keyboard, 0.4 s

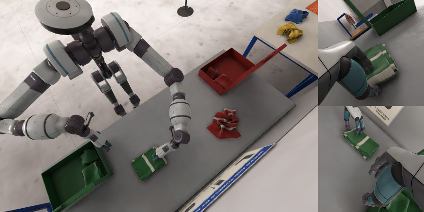R -438 998 216, -8 99 7, 73 11 -67, 56, tips 21 20 154, 30 96 155, 6 96 154. L -80 1138 142, -24 95 -18, 78 30 56, 43, tips 22 -26 153, 30 -89 155, 6 -90 154. Base. Camera 1988, -6 90 42, 100 7 0

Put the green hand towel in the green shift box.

L> a3 f1 s3 x11 thumb 0 -4 0 index 0 7 0 middle 0 6 0
